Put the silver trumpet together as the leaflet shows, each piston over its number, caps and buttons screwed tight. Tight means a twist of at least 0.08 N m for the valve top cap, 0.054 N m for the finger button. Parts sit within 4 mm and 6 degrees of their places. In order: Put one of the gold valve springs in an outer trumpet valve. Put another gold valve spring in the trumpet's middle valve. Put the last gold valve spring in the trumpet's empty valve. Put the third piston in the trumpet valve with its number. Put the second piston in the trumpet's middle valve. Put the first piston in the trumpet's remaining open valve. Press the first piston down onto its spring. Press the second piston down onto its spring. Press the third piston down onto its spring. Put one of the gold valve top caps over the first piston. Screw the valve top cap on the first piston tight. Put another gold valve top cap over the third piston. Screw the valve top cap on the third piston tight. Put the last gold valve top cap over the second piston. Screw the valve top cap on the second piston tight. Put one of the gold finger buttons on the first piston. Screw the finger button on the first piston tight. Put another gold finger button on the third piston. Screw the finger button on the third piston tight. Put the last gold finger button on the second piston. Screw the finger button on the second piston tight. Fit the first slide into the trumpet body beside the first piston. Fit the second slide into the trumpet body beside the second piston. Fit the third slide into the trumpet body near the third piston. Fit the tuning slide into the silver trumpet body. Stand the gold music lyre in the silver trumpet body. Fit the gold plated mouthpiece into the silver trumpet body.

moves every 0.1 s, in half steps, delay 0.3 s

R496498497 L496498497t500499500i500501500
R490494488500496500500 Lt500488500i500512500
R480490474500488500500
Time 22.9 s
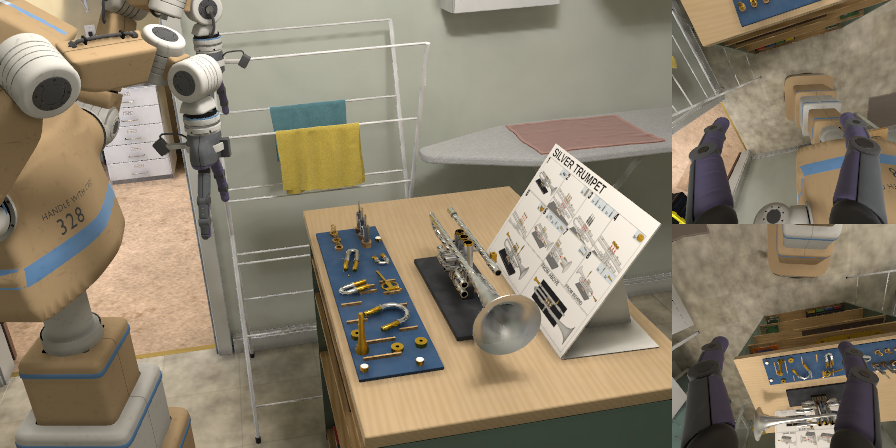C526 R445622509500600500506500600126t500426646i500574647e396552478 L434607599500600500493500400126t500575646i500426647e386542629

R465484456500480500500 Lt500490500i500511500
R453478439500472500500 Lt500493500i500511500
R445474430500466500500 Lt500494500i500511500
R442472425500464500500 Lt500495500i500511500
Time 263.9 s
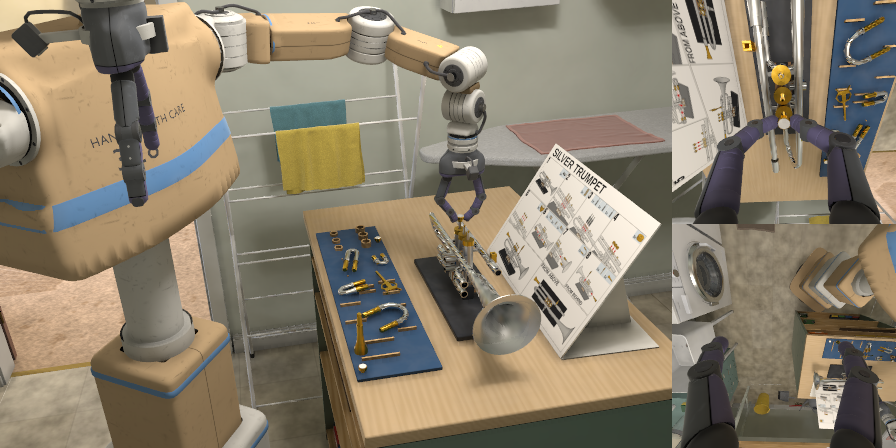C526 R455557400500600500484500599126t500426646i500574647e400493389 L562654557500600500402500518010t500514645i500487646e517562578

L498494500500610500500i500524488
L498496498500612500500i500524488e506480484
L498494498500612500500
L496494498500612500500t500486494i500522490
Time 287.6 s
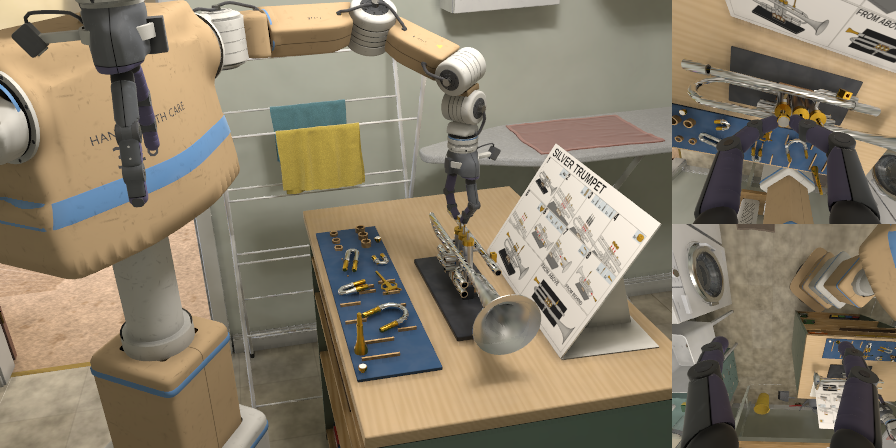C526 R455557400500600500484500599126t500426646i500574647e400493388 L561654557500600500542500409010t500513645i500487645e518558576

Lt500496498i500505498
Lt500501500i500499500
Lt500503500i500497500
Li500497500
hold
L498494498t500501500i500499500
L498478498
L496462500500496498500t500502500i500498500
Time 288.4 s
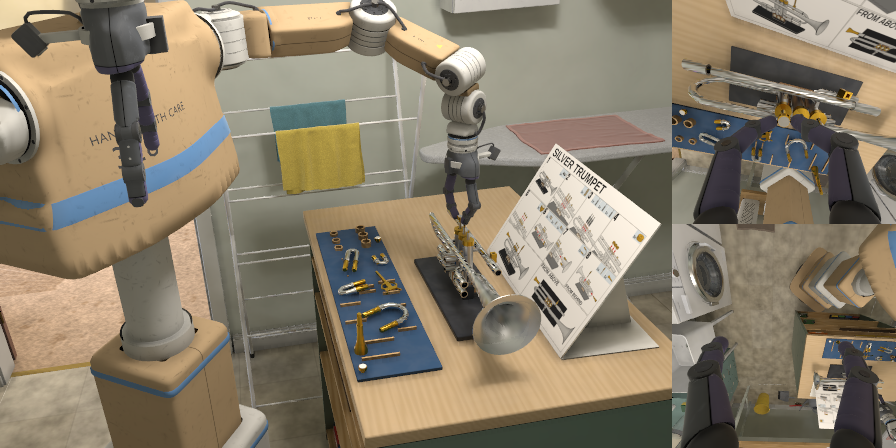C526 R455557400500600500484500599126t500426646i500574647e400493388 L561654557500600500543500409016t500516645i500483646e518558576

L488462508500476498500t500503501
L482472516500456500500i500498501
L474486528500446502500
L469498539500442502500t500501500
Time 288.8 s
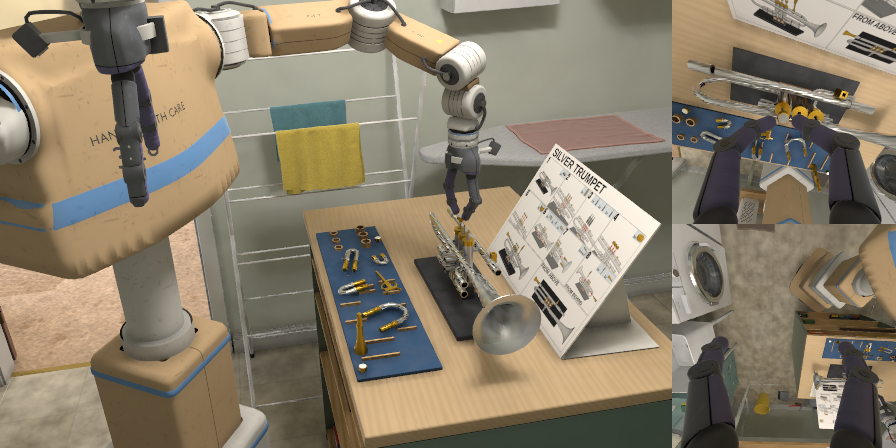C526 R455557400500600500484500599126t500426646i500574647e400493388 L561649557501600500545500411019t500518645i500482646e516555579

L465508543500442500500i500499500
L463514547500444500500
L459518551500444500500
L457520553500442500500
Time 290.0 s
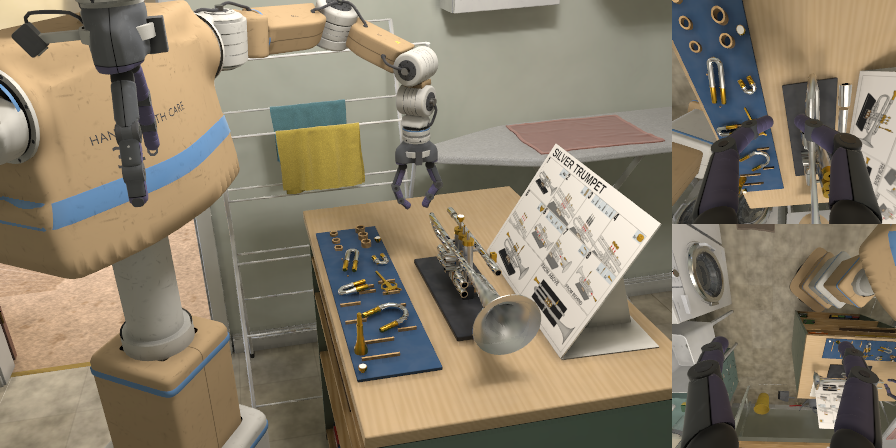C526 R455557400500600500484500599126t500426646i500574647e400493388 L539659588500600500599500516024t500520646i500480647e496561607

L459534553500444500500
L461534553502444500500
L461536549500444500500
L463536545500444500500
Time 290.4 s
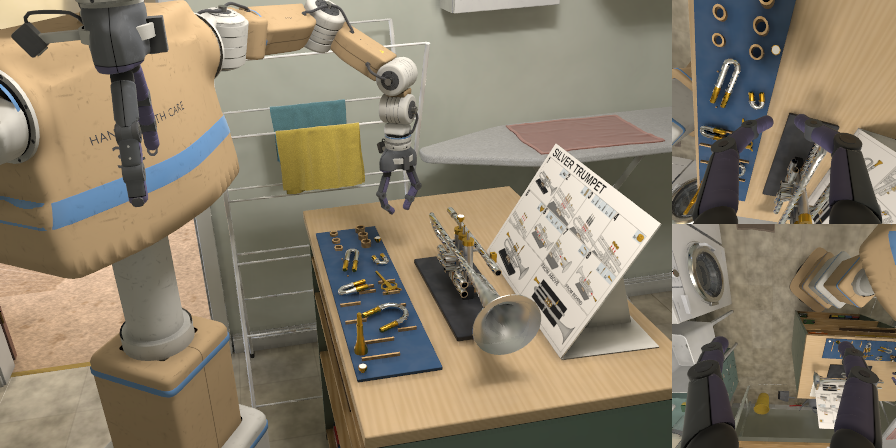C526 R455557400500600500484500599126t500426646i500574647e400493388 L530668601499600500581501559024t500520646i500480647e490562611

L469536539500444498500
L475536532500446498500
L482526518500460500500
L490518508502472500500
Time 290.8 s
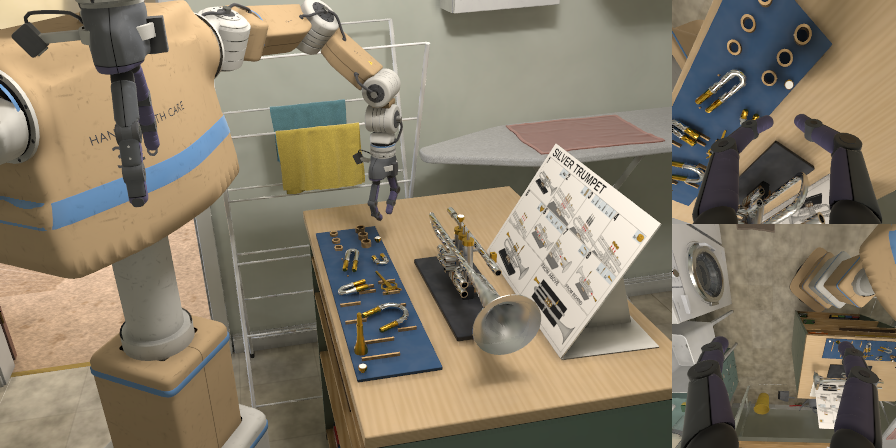C526 R455557400500600500484500599126t500426646i500574647e400493388 L523677611499600500549500587024t500520646i500480647e488563613

L496508502502484500500
L496502500
L496498500500498498500
hold
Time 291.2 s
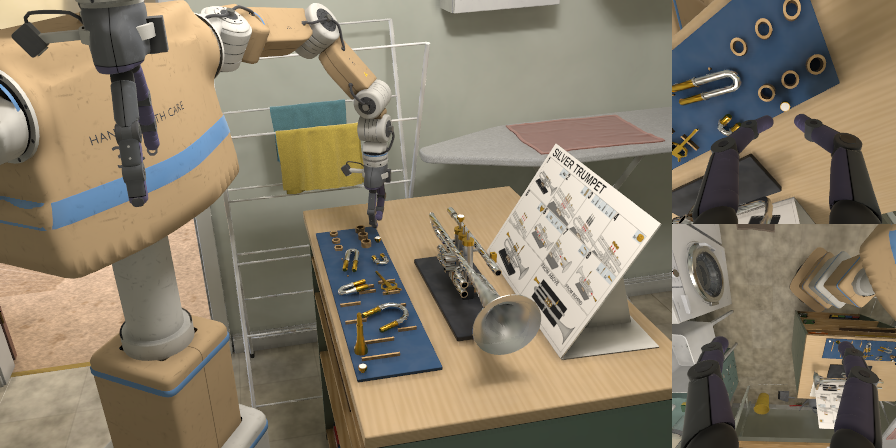C526 R455557400500600500484500599126t500426646i500574647e400493388 L521682614499600500529500596024t500520646i500480647e489566612

hold
hold
hold
hold
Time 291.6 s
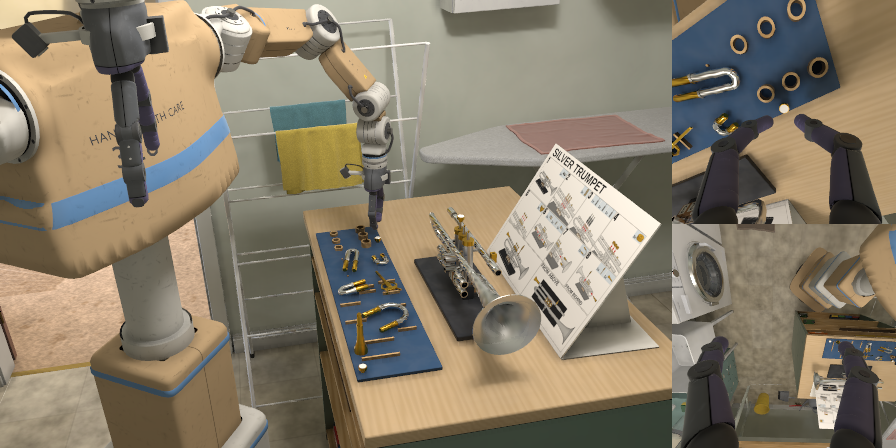C526 R454557400500600500484500599126t500426646i500574647e400493388 L520682614500600500527500596024t500520646i500480647e489565612

hold
L498496498
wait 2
L498514498
L498530498
L498536500
L498536500500502500500
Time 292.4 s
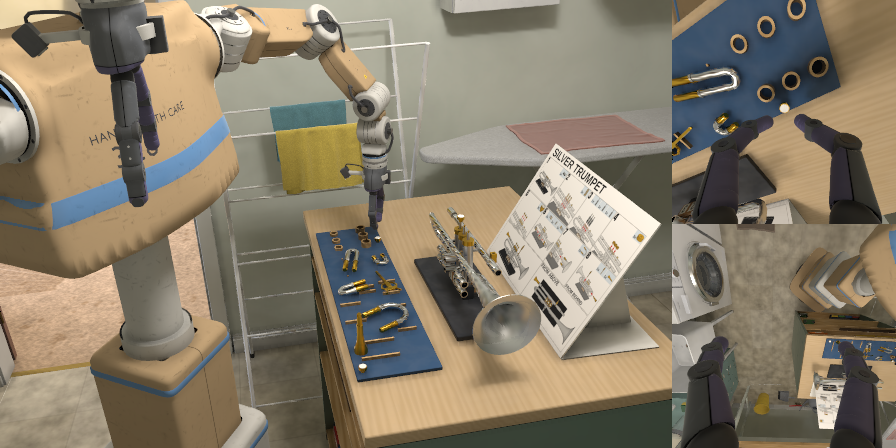C526 R454557400500600500484500599126t500426646i500574647e400493388 L521684614500600500527500596024t500520646i500480647e489566611

L498530500
L498520500t500495500i500505500
L496510498
L496502498t500495500i500505500
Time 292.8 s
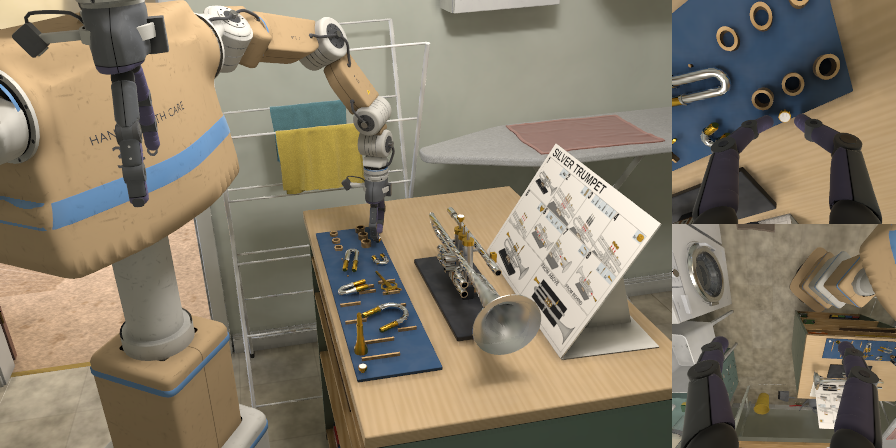C526 R455557400500600500484500599126t500426646i500574647e400493388 L521692614499600500528500596024t500520646i500480647e493573607

L498498500t500497499i500504499
Lt500490496i500515494
Lt500486494i500520491
hold
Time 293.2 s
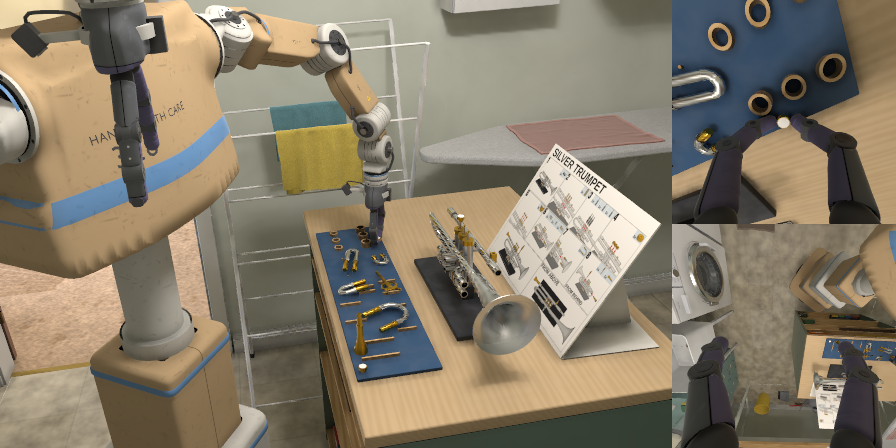C526 R454557400500600500484500599126t500426646i500574647e400493388 L521694614500600500528500596014t500515646i500484647e493574606

L498494498t500488496i500517493
L496480498500498500500t500489496i500516493
L494464496500494500500t500490496
L490448486500480500500i500515494
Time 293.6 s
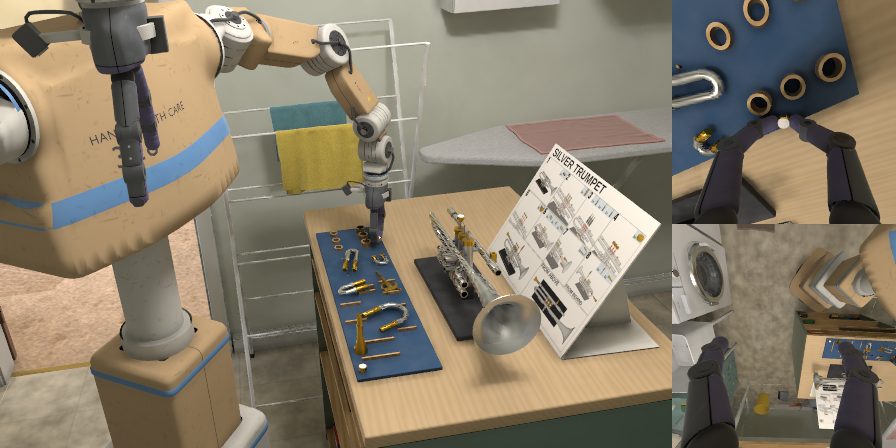C526 R455557400500600500484500599126t500426646i500574647e400493388 L521694614500600500528500596010t500513645i500486646e493574606

L486438474500462500500
L491436458500448500500
L505434444500442500500
L517436434500440500500
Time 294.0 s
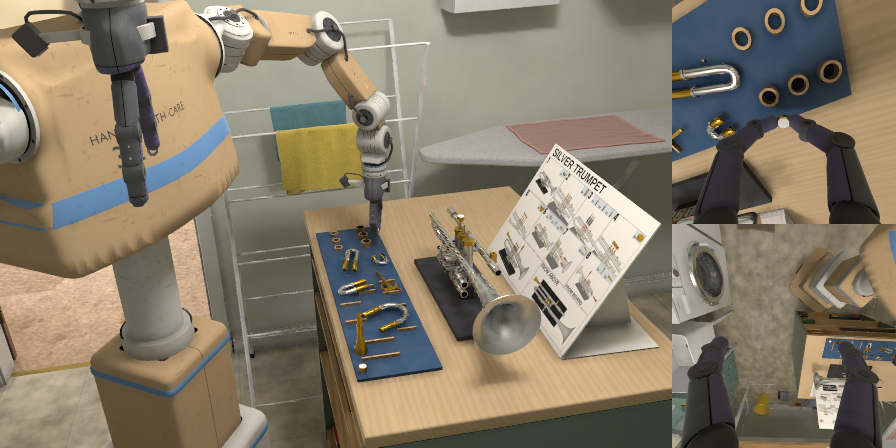C526 R455557400500600500484500599126t500426646i500574647e400493388 L519684611500600500513500599010t500513646i500486646e489566611

L525440428498440502500
L531446425498440502500t500491496
L537446423500438500500
L539446421500440500500i500514494
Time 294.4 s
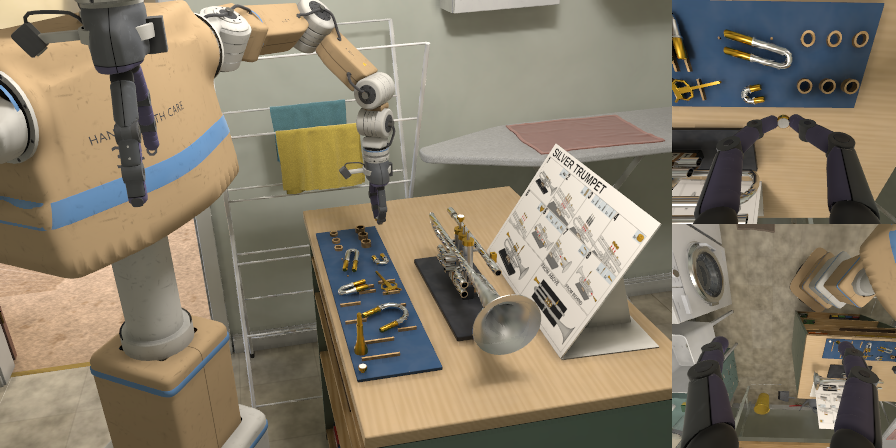C526 R455557400500600500484500599126t500426646i500574647e400493388 L523669596500600500464500593010t500513646i500486646e487562613

L541448419500440500500
L545452417500440500500
L549454417500440500500e557500449
L549458421500440502500e559496441
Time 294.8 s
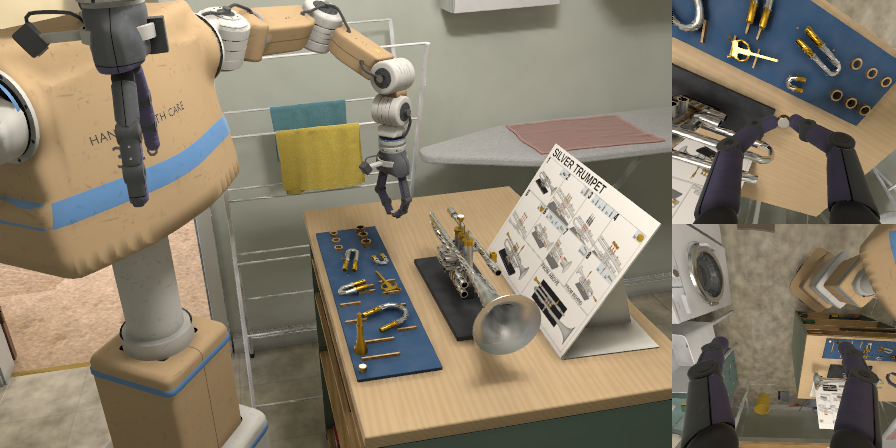C526 R455557400500600500484500599126t500426646i500574647e400493388 L533659579500600500427500568011t500513645i500486646e494562608

L549460423500440500500e557498437
L547466425500440500500e551490435
L549470427500440500500e551480427
L553476431500440500500e549474419
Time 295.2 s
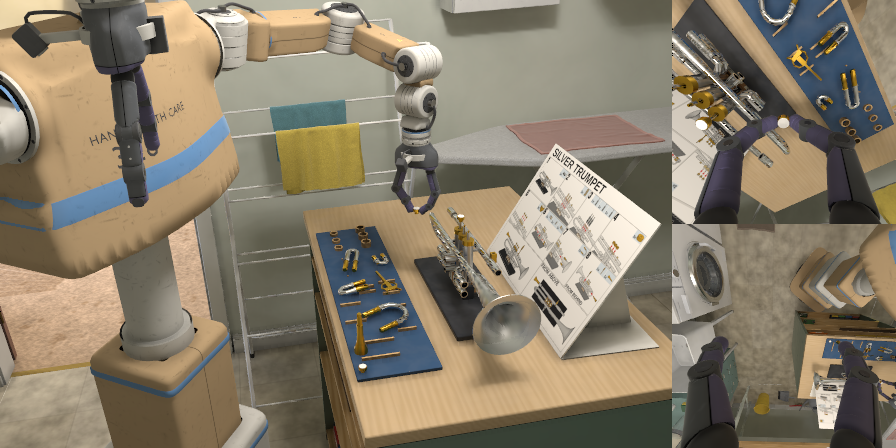C526 R455557400500600500484500599126t500426646i500574647e400493388 L543651564500600500406500535011t500513645i500486646e506562597

L555484437500440498500e545474417
L553496449500442498500e535492421
L549508461500444498500e527510426
L532514479500460498500
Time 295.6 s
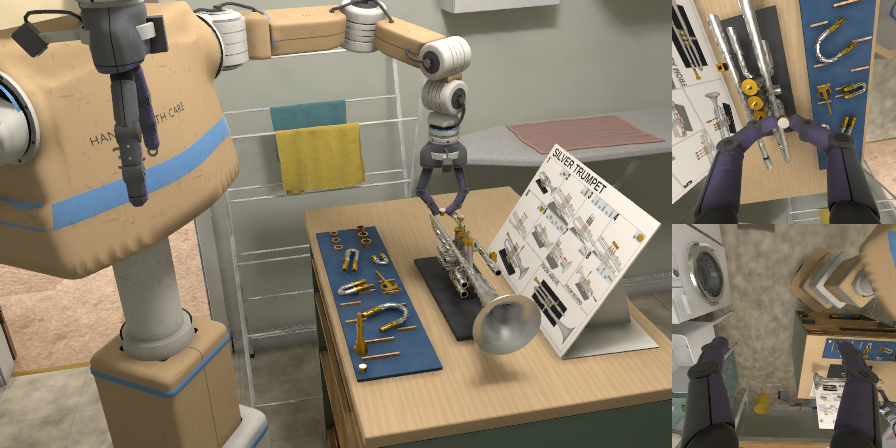C526 R455557400500600500484500599126t500426646i500574647e400493388 L554647550499600500400499492011t500513645i500486646e516557581

L518512492500478498500
L508508498500490498500
L502502500500496498500
L498498500
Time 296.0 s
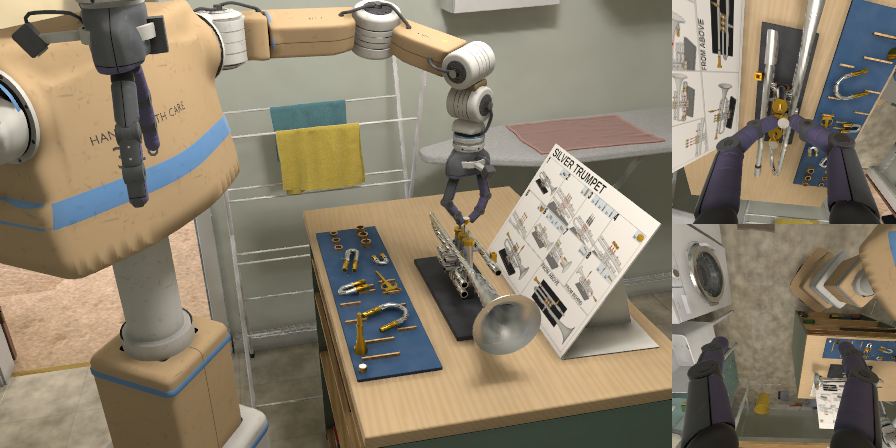C526 R455557400500600500484500599126t500426646i500574647e400493388 L563650544500600500408500461011t500513645i500486646e520559569

L496498500
L496498500500500500500
hold
hold
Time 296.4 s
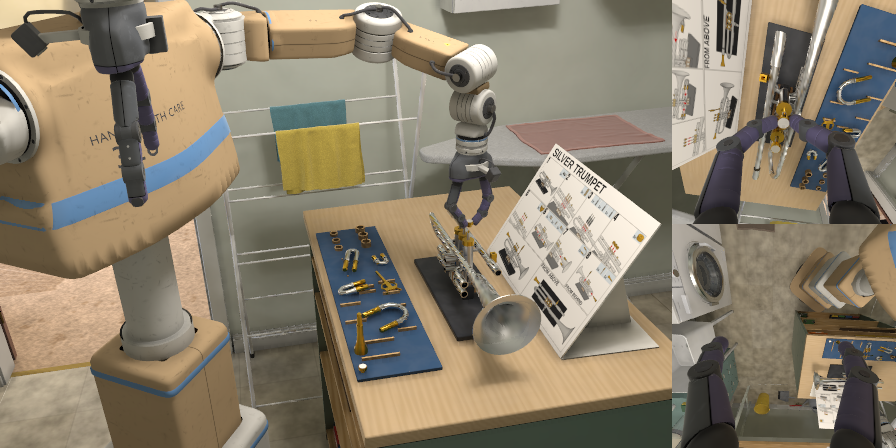C526 R455557400500600500484500599126t500426646i500574647e400493388 L564650544501600500408500460011t500513645i500486646e520560569

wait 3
L494496500
hold
hold
L496496500
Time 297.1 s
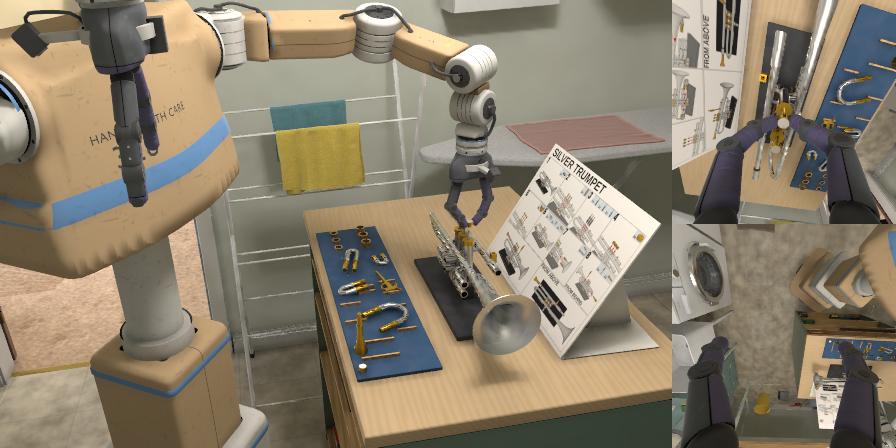C526 R455557400500600500484500599126t500426646i500574647e400493388 L563650544500600499409500460011t500513645i500486646e520560569

hold
L496498500
L496502500
L496506498
L496506498
L496504498502498502500
L496502500
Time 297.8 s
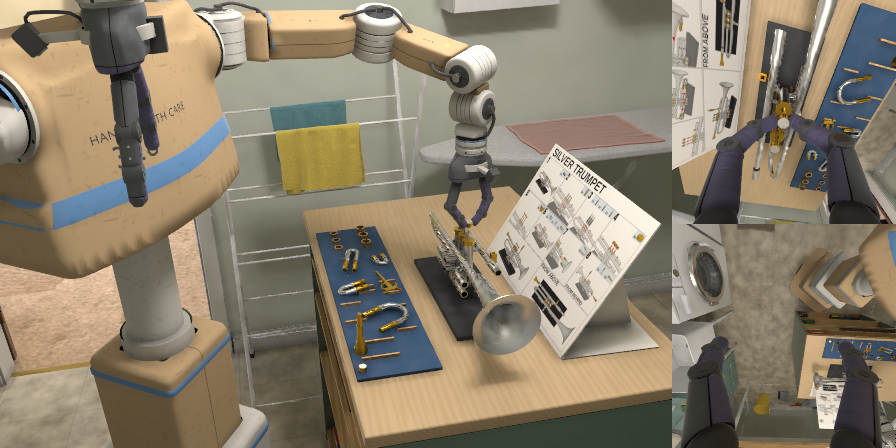C526 R455557400500600500484500599126t500426646i500574647e400493388 L563652544500600499409500460011t500513645i500486646e520561569

L496502498500500500500
L496502500
L496500500
hold
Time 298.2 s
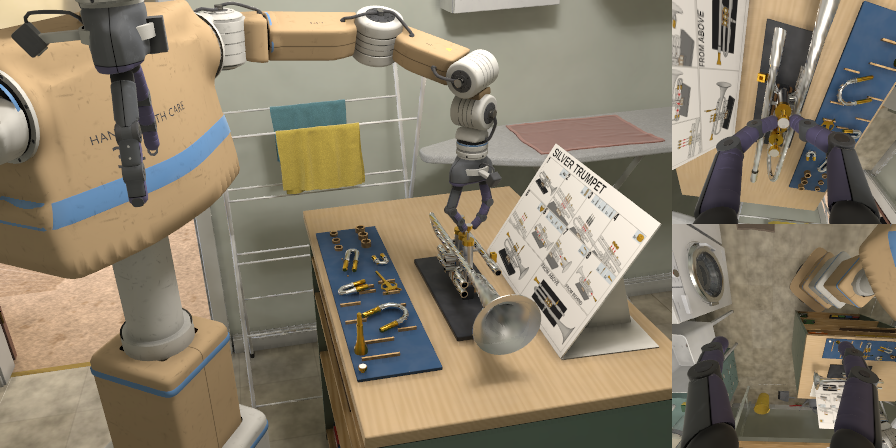C526 R455557400500600500484500599126t500426646i500574647e400493388 L563653544499600500409499459011t500513645i500486646e520562567

hold
L496498500500504500500t500488495i500516493
L498498500500514500500t500486493i500520491
L498496500500552500500t500485493i500521490
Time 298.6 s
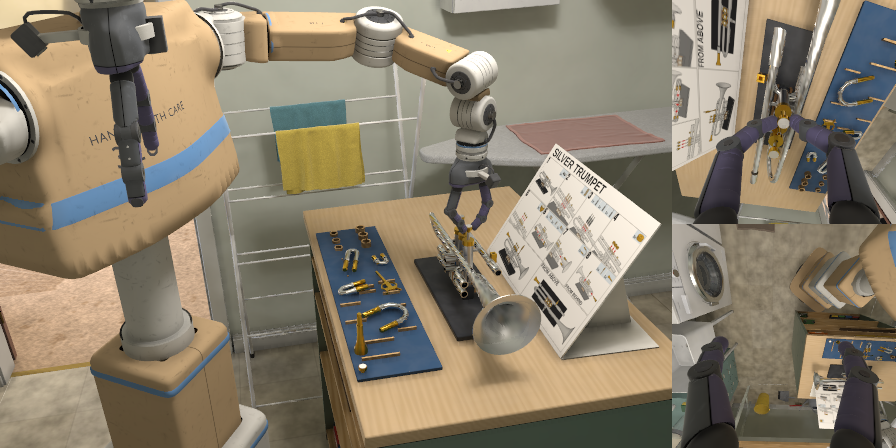C526 R454557400500600500484500599126t500426646i500574647e400493388 L563653544500600500409500459010t500513645i500486646e520562567

L496496500500590500500
L496498500500610500500t500485493i500523490
L496496500500612498500e504480494
L496496500500612500500
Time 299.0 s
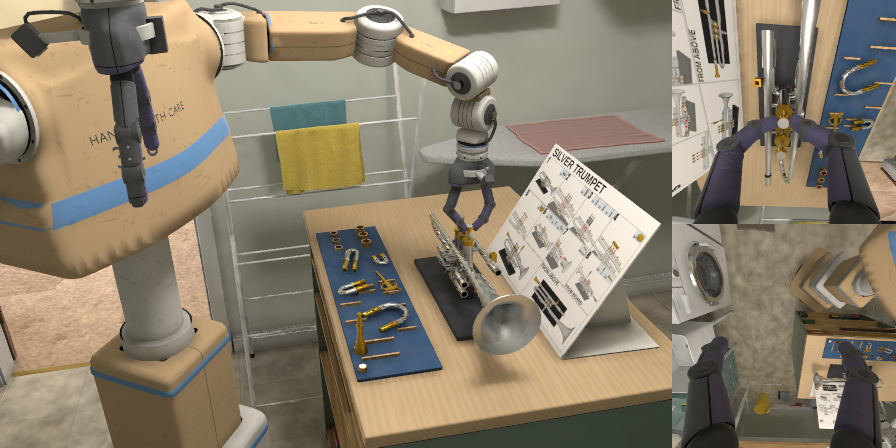C526 R455557400500600500484500599126t500426646i500574647e400493388 L563653544499600500400499494010t500513645i500486646e520561567

L496496500500614500500
L496496500500614500500i500521490
L496496500500612500500e500496492
L496496498500612500500t500487494i500520491
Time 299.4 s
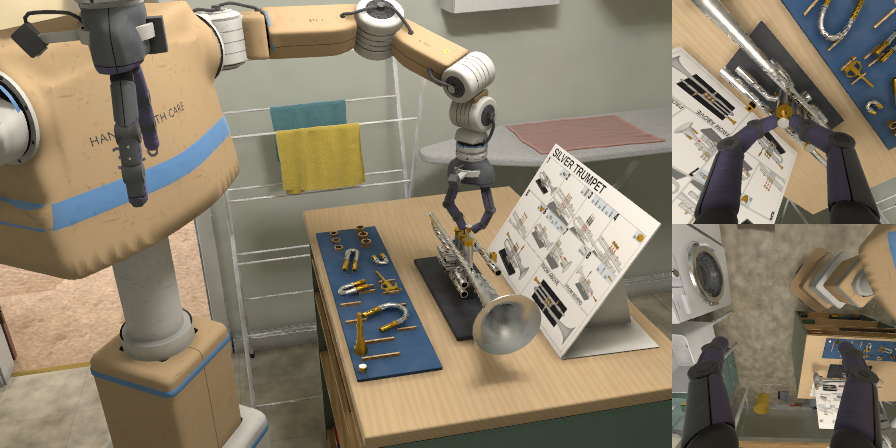C526 R455557400500600500484500599126t500426646i500574647e400493388 L563653544500600500437500577010t500513645i500487646e521557566

L496498500500612500500e502506494
L496496500500612500500
L496496500500612500500i500519491e502510496
L496496498500612500500
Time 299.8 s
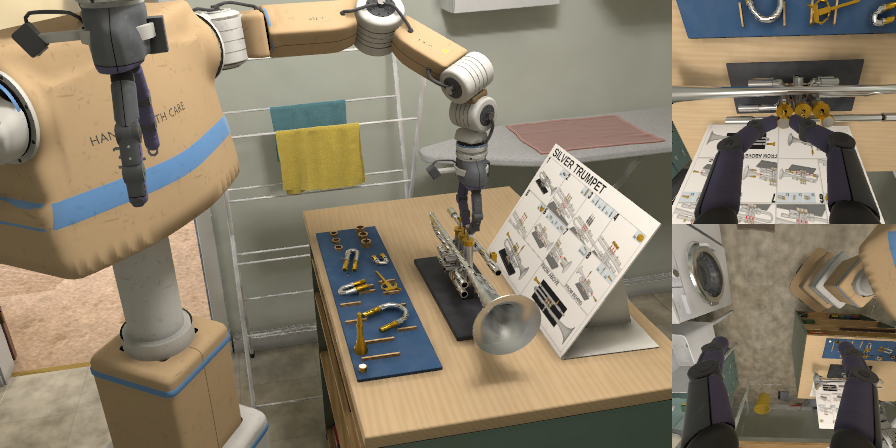C526 R455557400500600500484500599126t500426646i500574647e400493388 L563653544500600500515500599010t500513645i500486646e521556566

L496498500500612500500e500502492
L496496500500612498500
L496496500500612498500e502500496
Re506500502 L496496500502612500500e502506492
